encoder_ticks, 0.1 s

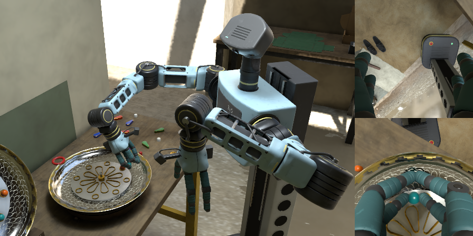R joints 93 26 -101 78 118 -95 -29, 442 -93 130, -44 7 -89, 18 98 -1, 0, tips 19 -3 129, 19 8 129, -19 14 131, -19 -14 131. L joints 161 73 -130 117 119 -108 131, 353 325 334, 0 0 -100, 0 -100 0, 112, tips 19 66 131, 19 -66 131, -19 -66 131, -19 66 131. Torso joints 673. Base. Camera 567 944 919, -24 -83 -50, -96 27 1
3109,2339,903,2937,3389,972,1722,0,19,-3,129,19,8,129,-19,14,131,-19,-14,131,3884,2884,564,3379,3400,819,3542,112,19,66,131,19,-66,131,-19,-66,131,-19,66,131,673,0,0,2048

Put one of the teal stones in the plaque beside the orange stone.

3070,2270,900,2844,3367,993,1693,0,19,-5,129,19,8,128,-19,7,129,-19,-8,129,3884,2884,565,3380,3402,819,3543,112,19,66,131,19,-66,131,-19,-66,131,-19,66,131,673,0,0,2048
